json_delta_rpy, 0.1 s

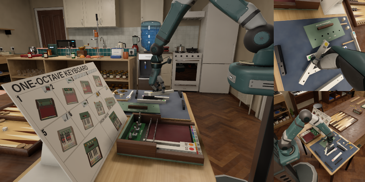R 473 -85 76, -44 -41 -80, 59 54 -60, 0, tips 50 57 111, 20 50 123, 6 40 65. Base. Camera 254 828 341, 37 -89 -28, -92 -38 -1

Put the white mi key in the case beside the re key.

{"arm": {"position": {"x": -8.1, "y": 20.2, "z": 1.1}, "rotation": {"roll": -0.1, "pitch": 0.3, "yaw": 8.1}}}
